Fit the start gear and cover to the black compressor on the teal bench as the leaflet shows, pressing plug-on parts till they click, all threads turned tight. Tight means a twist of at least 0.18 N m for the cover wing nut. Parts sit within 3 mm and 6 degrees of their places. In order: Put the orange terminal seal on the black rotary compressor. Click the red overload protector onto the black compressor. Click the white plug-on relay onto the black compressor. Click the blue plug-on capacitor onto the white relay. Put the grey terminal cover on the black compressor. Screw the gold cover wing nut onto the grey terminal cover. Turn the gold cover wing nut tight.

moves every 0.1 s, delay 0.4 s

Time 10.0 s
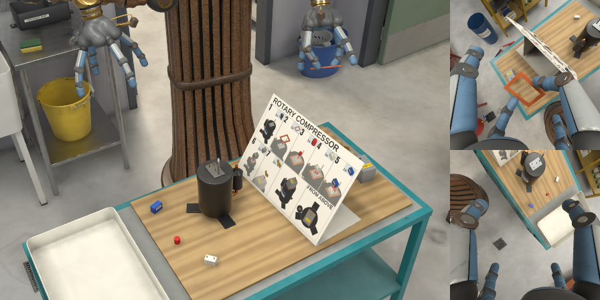C540 R413727604521596481426503433195t500390679i609500679m500609679r391500679e337697693 L574739639510583446418475448049t500534678i617500677m500465679r385500677e653712728

B518456494
B520451493
B521447492
B522444491
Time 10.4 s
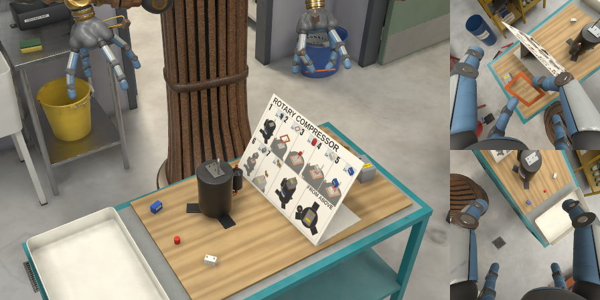C540 R406726599520596480425502434195t500390679i609500679m500609679r391500679e329697688 L567739632509583445418475449049t500534678i617500677m500465679r385500677e646712721

B523442491
B524441491
L500499502 B524441492
B523444492
